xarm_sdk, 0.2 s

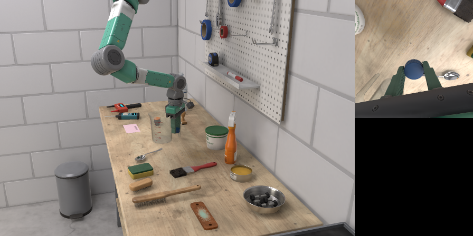R -94 -152 132, 0 0 -100, -78 63 0, 37. Base. Camera -1664 247 783, 91 -24 -35, -25 -97 -1
arm.set_servo_cartesian([-94.3, -151.7, 132.4, -179.9, 0.0, -129.1])
arm.set_gripper_position(282)
base.move(0.0, 0.0, 0.0)

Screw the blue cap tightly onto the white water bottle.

arm.set_servo_cartesian([-72.9, -157.1, 161.4, -179.1, -0.5, -123.6])
arm.set_gripper_position(205)
